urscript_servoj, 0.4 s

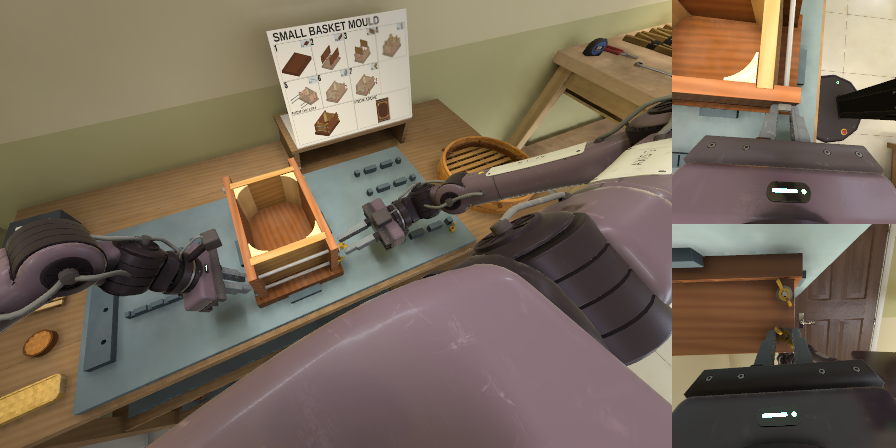R joints 18 95 -68 114 0 52 39, 336 -227 127, 18 95 -26, -98 17 -5, 23. L joints 79 42 -90 116 -60 4 -120, 382 6 128, -9 -49 -86, -98 19 0, 16. Torso joints 739. Base. Head -35 56. Camera 113 -42 638, 46 -32 -83, -57 -82 0
servoj([0.3171, 1.6586, -1.1820, 1.9949, 0.0004, 0.9080, 0.6764]) # right
rq_move(202) # right
servoj([1.3779, 0.7416, -1.5668, 2.0197, -1.0546, 0.0720, -2.0879]) # left
rq_move(218) # left
set_torso([0.739])
set_base([0.000, 0.000, 0.0000])
set_head([-0.6077, 0.9751])

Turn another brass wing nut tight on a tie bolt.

servoj([0.2801, 1.6632, -1.1541, 1.9983, 0.0193, 0.9083, 0.1433]) # right
rq_move(149) # right
servoj([1.3777, 0.7421, -1.5669, 2.0203, -1.0536, 0.0708, -2.0876]) # left
rq_move(255) # left
set_base([0.000, 0.000, 0.0003])
set_head([-0.6048, 0.9751])
